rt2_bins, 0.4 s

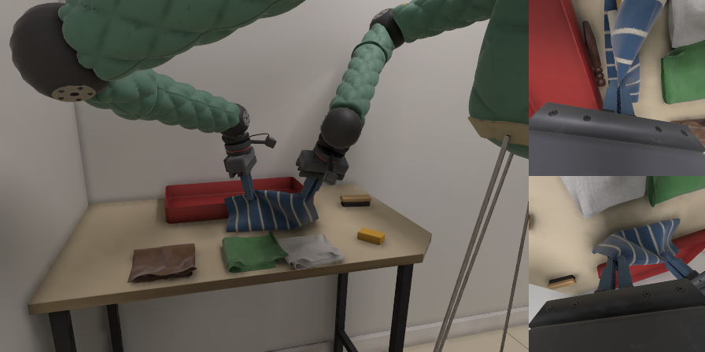R 551 37 117, 51 -9 -85, 42 89 16, 7. L 695 112 89, -9 -19 -98, -61 79 -9, 3. Base. Camera -55 697 417, 73 -62 -28, -65 -76 0

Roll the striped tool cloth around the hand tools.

0 127 128 128 128 128 128 239 127 128 128 128 127 130 255 128 128 128
